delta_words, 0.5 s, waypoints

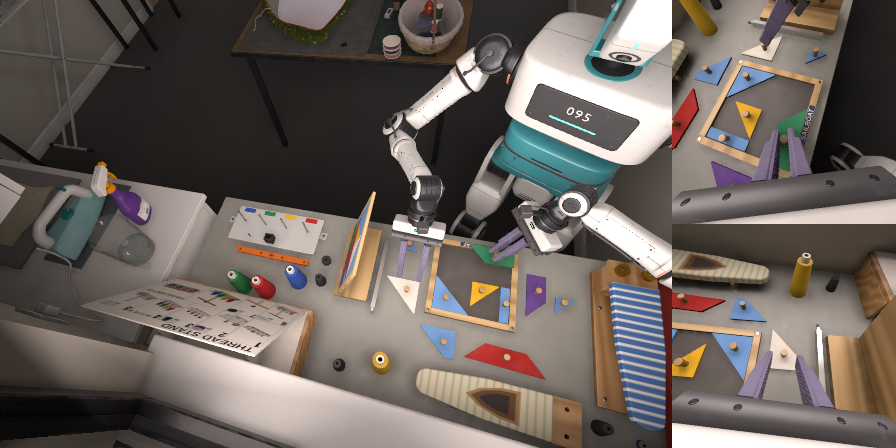R 70 946 326, -17 82 -55, -95 0 31, 42. L 312 950 374, -45 89 -9, -20 0 98, 14. Base. Camera 1013, -13 88 46, 99 14 0

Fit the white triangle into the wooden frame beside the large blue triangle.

R left 7 down 23 near 21 tipaway 0 L down 27 near 2 close 7 B500500500
